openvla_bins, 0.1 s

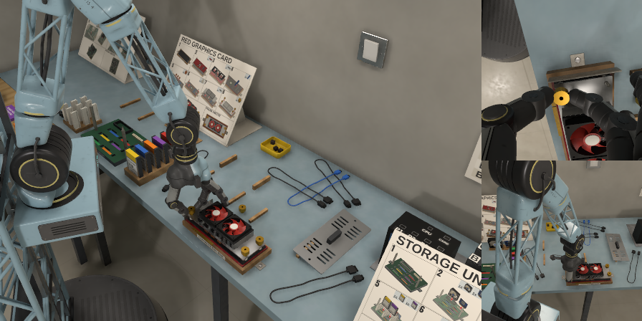R -142 133 1323, 0 79 61, 85 -32 41, 16, tips 0 -21 176, 30 96 176, 0 18 178, -30 95 176. Base. Camera 983, 0 -79 -61

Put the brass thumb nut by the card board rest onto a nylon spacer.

128 128 128 128 128 128 1 128 126 129 128 127 128 128 131 129 128 128 128 128 128 128
